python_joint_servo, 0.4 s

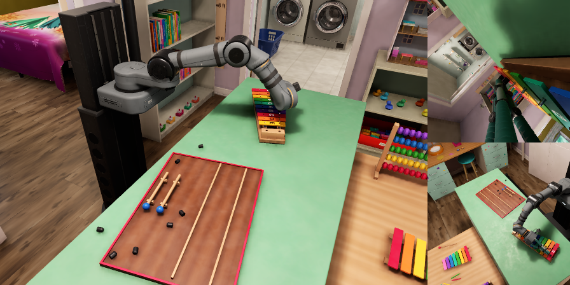R joints -5 -8 66 73 45 96 -78, 571 379 69, -30 90 -31, 10 -29 -95, 2. Torso joints 700. Base. Camera 877 -885 665, -36 73 -58, 89 46 2
arm.servo_j([-0.085, -0.133, 1.149, 1.281, 0.777, 1.681, -1.366])
arm.gripper.move(0.002)
torso.move(0.700)
base.move(0.000, 0.000, 0.000)

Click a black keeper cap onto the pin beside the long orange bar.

arm.servo_j([-0.098, -0.124, 1.171, 1.262, 0.769, 1.624, -1.334])
arm.gripper.move(0.000)
